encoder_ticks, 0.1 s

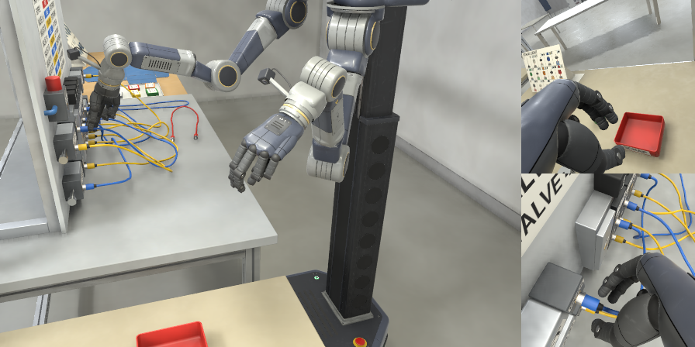R joints -20 61 14 45 -36 -89 108, 694 -124 1032, 39 28 -88, 0 -95 -31, 27, tips 15 26 124, 24 68 126, 6 68 125, -10 40 66, -22 40 58. L joints 43 22 8 120 20 -94 -1, 412 454 1102, 32 -8 -94, -78 -60 -21, 27, tips 15 -26 124, 23 -68 125, 6 -68 126, -10 -41 66, -22 -39 60. Torso joints 691. Base. Camera 620 1170 1492, -28 -85 -45, -95 31 1
1816,2739,2210,2565,1636,1033,3278,27,15,26,124,24,68,126,6,68,125,-10,40,66,-22,40,58,2542,2293,2144,3410,2279,974,2037,27,15,-26,124,23,-68,125,6,-68,126,-10,-41,66,-22,-39,60,691,0,0,2048

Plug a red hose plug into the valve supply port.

1813,2728,2211,2614,1636,1002,3257,28,15,26,124,24,67,126,6,68,125,-10,40,66,-22,40,59,2543,2293,2144,3411,2280,974,2037,27,15,-26,124,23,-68,125,6,-68,126,-10,-41,66,-22,-39,60,692,0,0,2048
